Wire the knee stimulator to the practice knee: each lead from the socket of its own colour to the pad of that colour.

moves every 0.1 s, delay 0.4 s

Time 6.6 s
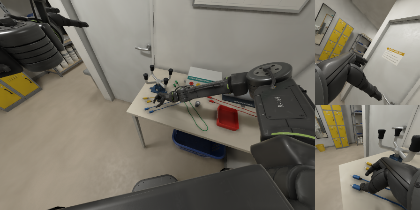C551 R498629354441577474460500592013t512521605i513558605m505537563r492534556l483533550e586553313 L434521352532518593591523464081t513510603i518411604m503411605r489410602l476412586e383527258 E490551

R492524493
R495519495
R497512497
hold
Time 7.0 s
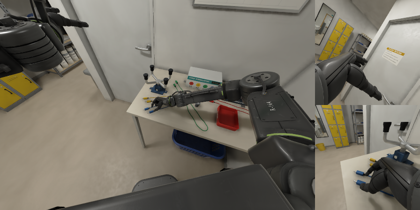C551 R494637351441577474459500591013t512521605i513558605m505537563r492534556l483533550e585562313 L434521352532518593591523464081t513510603i518411604m503411605r489410602l476412586e383527258 E490551

hold
Rt500503500i500498500
Rt499505500i500495500
Rt499505500
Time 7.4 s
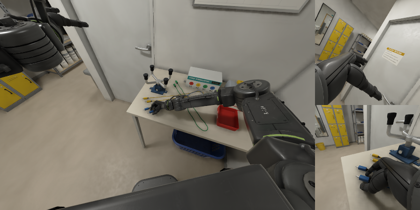C551 R492642350441577474460500591013t513521605i513558605m505537563r492534556l483533550e583567313 L434521352532518593591523464081t513510603i518411604m503411605r489410602l476412586e383527258 E490551

Rt499505500i500495500
Rt499505500i500495500
Rt498505500i500494500
Rt499505500i501494500
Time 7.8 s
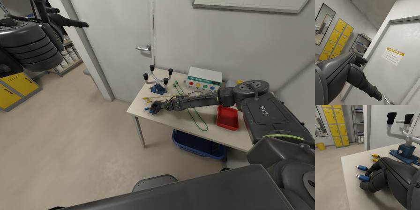C551 R492642350441577474460500591008t514525605i513555606m505537563r492534556l483533550e583567313 L434521352532518593591523464081t513510603i518411604m503411605r489410602l476412586e383527258 E490551

Rt499502499i500497499
Rt499509496i501490496m500500498r500500499l500500499
Rt500516493i502483493m500500497r500500497l500500498
Rt501520492i503480492
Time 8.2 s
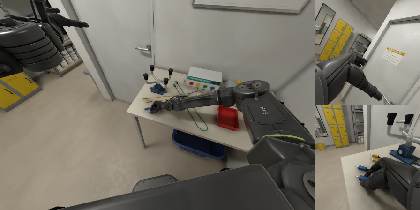C551 R492642350441577474460499592003t514528605i513551606m505537563r492534556l483533550e584567313 L434521352532518593591523464081t513510603i518411604m503411605r489410602l476412586e383527258 E490551

Rm500500497r500500498l501500498
Rr500500498l501500498
Rt502518493i494482491m500500497r500500498
Rt504518493i492482491r500500498l500500498
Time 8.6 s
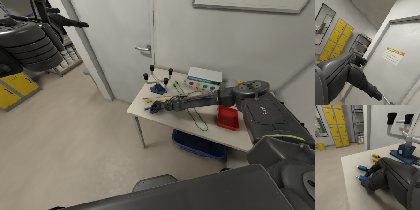C551 R492642350441577474460500592001t514530604i516550606m505537560r492534553l482533548e584567313 L434521352532518593591523464081t513510603i518411604m503411605r489410602l476412586e383527258 E490551

Rt506517493m500500497r500500498l500500498
Ri501480491r500500498
hold
Rt502519492i503482492m500500498r500501498l500501499
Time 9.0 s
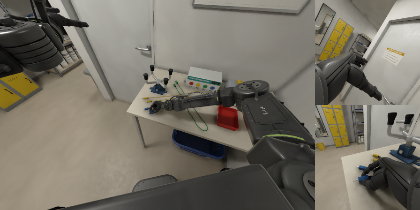C551 R492642350441577474460500592000t512531604i516550606m506537557r492533551l483533546e583567313 L434521352532518593591523464081t513510603i518411604m503411605r489410602l476412586e383527258 E490551

R500498499t501515495i501485494m500500498
R500487499t501508497i496491496l500501499
R502474499i493491496m500501499r500501499l500501499
R506454500498500503500t503509497
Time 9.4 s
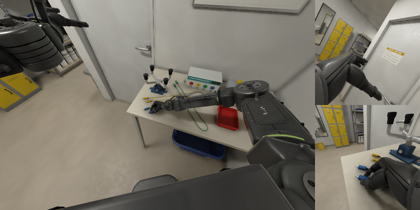C551 R492642350441577474460500592001t516530604i519550606m506537555r492533549l482533544e583567313 L434521352532518593591523464081t513510603i518411604m503411605r489410602l476412586e383527258 E490551

R514441499497500507500i501492497
R534444501494500512500t500511497r499501499
R556456501493500516500t500513496i502489497
R575473503494500514500t500514495i502487495
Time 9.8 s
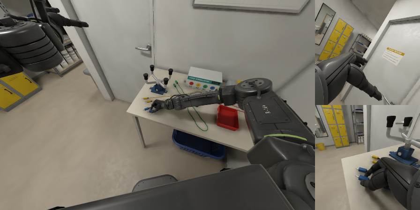C552 R493636350441576474460500592002t516529604i513550605m506538553r492535548l482535543e585562313 L434521352532518593591523464081t513510603i518411604m503411605r489410602l476412586e383527258 E490551

R586484503t500515495i502484494r500501500e544482467
R589486503500499501500t500516494i503482493e541482465
R588482502502499494500t500518493i504481492e539479462
R582474501504499488500e536474459
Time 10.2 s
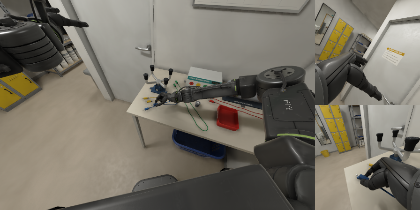C551 R506621351431566470460500592001t517531604i513551606m506538553r491536547l482535543e596551307 L434521352532518593591523464081t513510603i518411604m503411605r489410602l476412586e383527258 E490551

R575467500505500486500e534480457
R563463500505500487500e530487458
R551465500503500490500e524495464
R534474500
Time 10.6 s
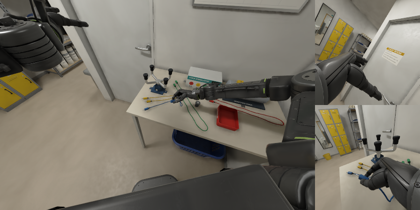C551 R532616352432568471460499592001t517531604i513550605m506538553r491536547l482535543e609545295 L434521352532518593591523464081t513510603i518411604m503411605r489410602l476412586e382527258 E490551

hold
Rt499518493
Rt498512496i503486495
Rt497507497i501491497
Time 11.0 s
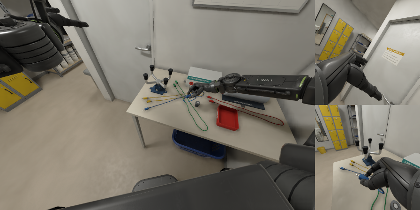C551 R549605353440576474460500592001t516531604i513550605m506538553r491536547l482535543e617541284 L434521352532518593591523464081t513510603i518411604m503411605r489410602l476412586e382527258 E490551

hold
Rt499508497
Rt501509497
hold
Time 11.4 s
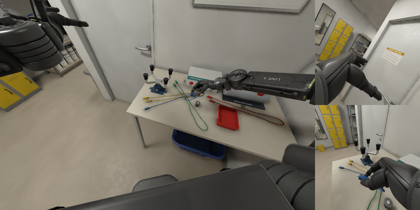C551 R551604353441577474460500592002t515530604i514550605m506538553r491536547l482535543e618541282 L434521352532518593591523464081t513510603i518411604m503411605r489410602l476412586e383527258 E490551

R499499499
hold
hold
B499498505
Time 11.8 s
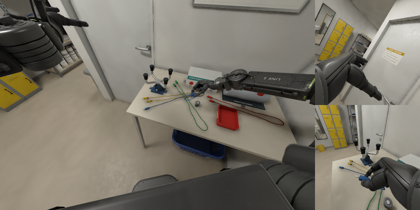C551 R551604353441577474460500592002t514529604i513550605m506538553r491536547l482535543e618541282 L434521352532518593591523464081t513510603i518411604m503411605r489410602l476412586e383527258 E490551

B495491519
R500499498 B491483537
B488477550
B488476551
B490481540
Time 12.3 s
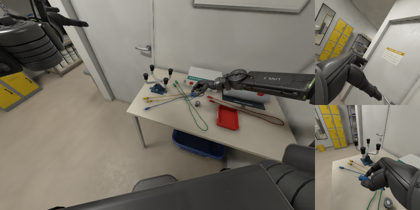C551 R551604353441577474460500592002t514529604i513550605m506538553r491536547l482535543e618541283 L434521352532518593591523464081t513510603i518411604m503411605r489410602l476412586e383527256 E490551

B495490521
hold
hold
hold
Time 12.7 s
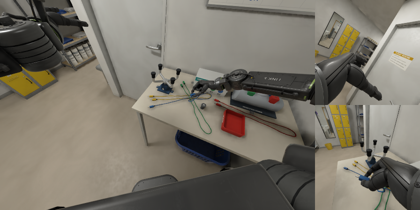C551 R551603353441577474460500592002t514529604i513550605m506538553r491536547l482535543e618541284 L434521352532518593591523464081t513510603i518411604m503411605r489410602l476412586e383527257 E490551

hold
hold
hold
hold
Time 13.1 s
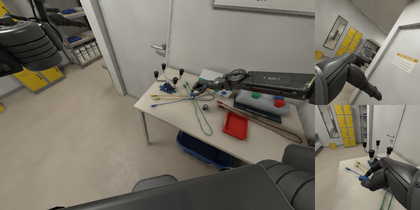C552 R551604353441577474460501592002t514529604i513550605m506538553r491536547l482535543e618541282 L434521353532518593591522464081t513510603i518411604m503411605r489410602l476412586e383527258 E490551

hold
hold
hold
hold
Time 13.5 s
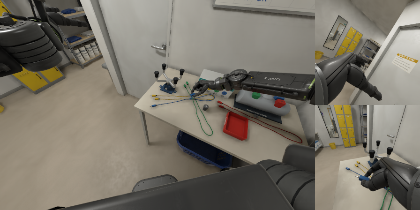C551 R551604353441577474460500592002t514529604i513550605m506538553r491536547l482535543e617541283 L434521352532518593591523465081t513510603i518411604m503411605r489410602l476412586e382527258 E490551

hold
hold
E499499
E487486
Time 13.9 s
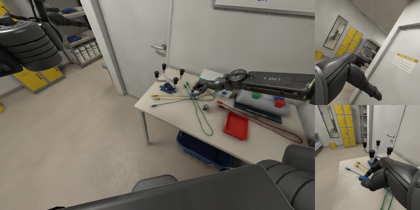C551 R551604353441577474460500592002t514529604i513550605m506538553r491536547l482535543e618541282 L434521352532518593591523464081t513510603i518411604m503411605r489410602l476412586e383527258 E490551

E463462
E439437
E430428
E444442
hold
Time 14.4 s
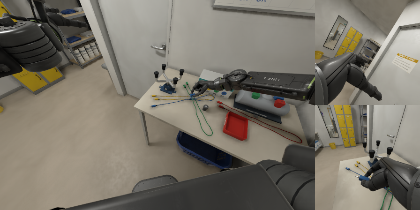C550 R548604353442577473458500591002t514529604i513550605m506538553r491536547l482535543e617541285 L431521351530518594591523466081t513510603i518411604m503411605r489410602l476412586e382527255 E488550

hold
hold
hold
hold
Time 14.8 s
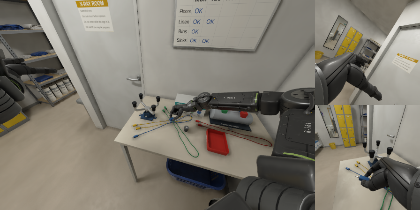C535 R516609359451577459436500577002t514529604i513550605m506538553r491536547l482535543e599547309 L404527327505518598597523490081t513510603i518411604m503411605r489410602l476412586e380533222 E474535

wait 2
R500498503503500501500
R502493516510502503500
R507486537521505505500e502505499
R515478559533510506500e503505498
R526473573541514503500i502490497e504505497
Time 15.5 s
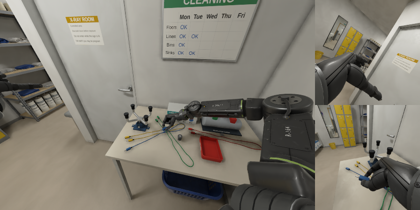C533 R512610359452577457434500575002t514529604i513550605m506538553r491536547l482535543e597548312 L401528323502518598597523493081t513510603i518411604m503411605r489410602l476412586e380533218 E472533

R534473574542517500500t501511497i502488496e505506496
R535477562535516497500t501513496i502486495
R527485541523512496500t502516495i503484494
Rt502517494i503483493
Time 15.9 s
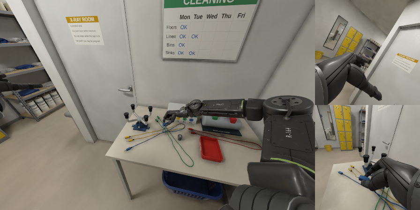C533 R514606371446581478439480577002t514529604i513550605m506538553r491536547l482535543e598549311 L401528323502518598597523493081t513510603i518411604m503411605r489410602l476412586e380533218 E472533

Rt502519493i503481492
Rt501516494i502483493
Rt501510497i501489496
R500498499501500500500t501508498i499490497
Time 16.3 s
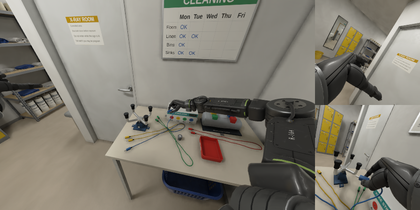C533 R524600391447584514449455574001t514530604i514550605m506538553r491536547l482535543e599551310 L401527323502518598597523493081t513510603i518411604m503411605r489410602l476412586e380533218 E472533

Ri501491497
hold
hold
R501498500501501500500
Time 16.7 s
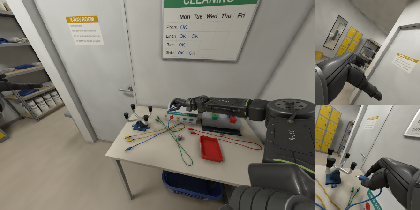C533 R525600392448584518450454573002t514530605i513550605m506538553r491536547l482535543e599551310 L401527323502518598597523493081t513510603i518411604m503411605r489410602l476412586e380533218 E472533

R508495509506504498500
R522490524514509495500
R541484540522515490500
R560481551526521485500
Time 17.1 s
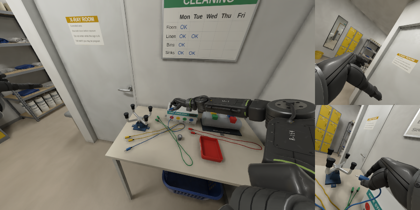C533 R525600392448584518450453573002t514529605i513550605m506538553r491536547l482535543e599551310 L401527323502518598597523493081t513510603i518411604m503411605r489410602l476412586e380533218 E472533

R572481552525525481500t500510497i502490497e504503497
R573484544521524479500t500512496i502488496e505505496
R561489530514520482500t500515495i502486495
R540494516508513487500t501517494i503484494
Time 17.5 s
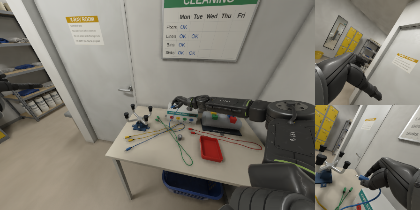C533 R532597401456583535454446570002t515529605i513550605m506538553r491536547l482535543e600553309 L401527323502518598597523493081t513510603i518411604m503411605r489410602l476412586e380533218 E472533

Rt501518493i503482493
R508497502t501518492i503482492
Rt500513495i502487495
Rt499508497i501491497
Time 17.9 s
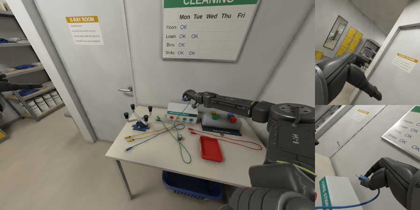C533 R554593415483579559459440568002t514530605i513550605m506538553r491536547l482535543e602554308 L401528323502518598597523493081t513510603i518411604m503411605r489410602l476412586e380533218 E472533

hold
hold
R501498498500501499500
R507498500500503498500
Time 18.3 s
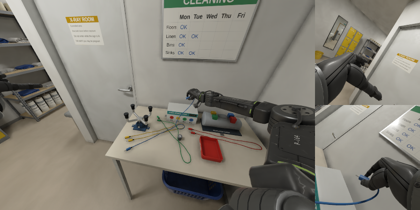C533 R557592417488578561459440569002t515530604i513550605m506538553r491536547l482535543e602554308 L401528323502518598597523493081t513510603i518411604m503411605r489410602l476412586e380533218 E472533

R516497504499505495500
R529496507499509492500e498493502
R542496510498512487500e498494502
R556496511496516483500e500498499
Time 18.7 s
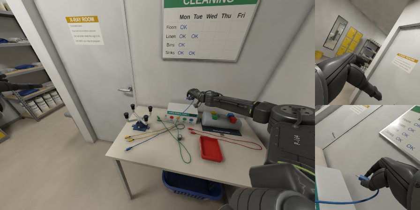C533 R557592417489578562459440569002t514529604i513550605m506538553r491536547l482535543e602554307 L401528323502518598597523493081t513510603i518411604m503411605r489410602l476412586e380533218 E472533

R573497509493519477500e501502499
R596500503489523470500t500511497i502490497e503506497
R620504491483526463500t500513496i502488496e505509497
R638510473477528457500t500515495i502486495e508510492
